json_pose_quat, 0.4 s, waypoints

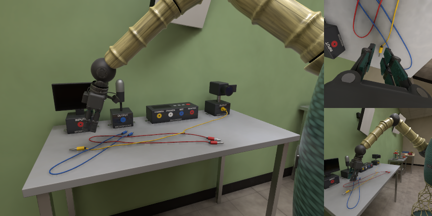R 873 35 107, 33 11 -94, -72 67 -18, 26. Base. Camera 209 443 372, 58 -77 -26, -80 -60 0
{"arm": {"position": [0.873, 0.035, 0.107], "rotation": [0.177, -0.407, 0.896, -0.018], "gripper": 0.026}, "base": [0.000, 0.000, 0.000]}

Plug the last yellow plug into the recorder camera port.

{"arm": {"position": [0.882, 0.059, 0.098], "rotation": [0.187, -0.432, 0.882, -0.019]}, "base": [0.000, 0.000, 0.001]}
